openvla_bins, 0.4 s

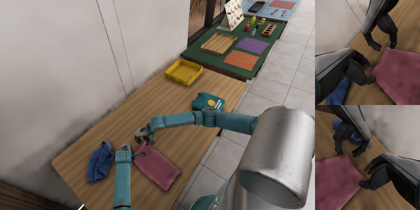R -85 227 967, 8 74 67, -93 -19 31, 32, tips 15 23 124, 21 71 126, 4 70 125. L -148 287 923, 17 64 75, 43 64 -64, 33, tips 15 -23 124, 21 -71 126, 4 -71 125. Base. Camera 1719, -7 -66 -75

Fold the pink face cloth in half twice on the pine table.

126 130 130 127 130 131 85 128 128 128 128 128 128 128 128 128 128 128 130 128 126 124 87 128 128 128 128 128 128 128 128 128 128 128 128
